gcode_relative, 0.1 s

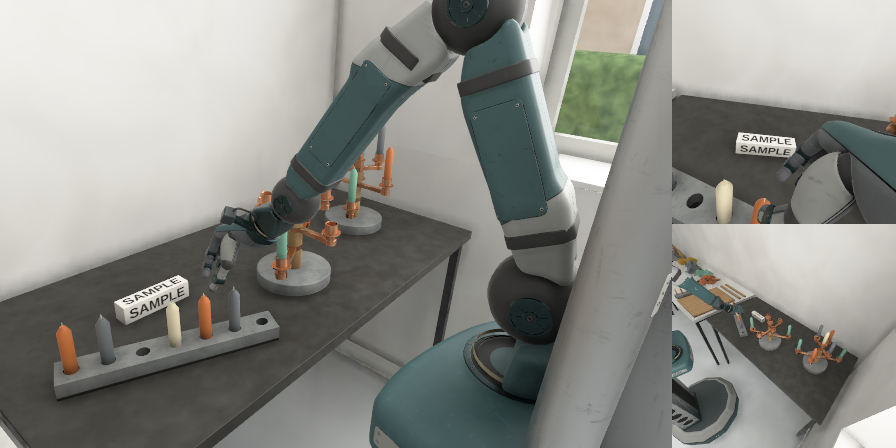R 526 214 915, 9 46 -88, 98 -19 -1, 18, tips 15 23 124, 15 70 126, 6 44 74. Base. Camera -144 509 1342, 69 -60 -40, -63 -77 7

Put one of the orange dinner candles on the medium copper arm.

G91 G1 X1.1 Y4.9 Z-9.4 A-0.1 B0.0 C0.4 S18.7
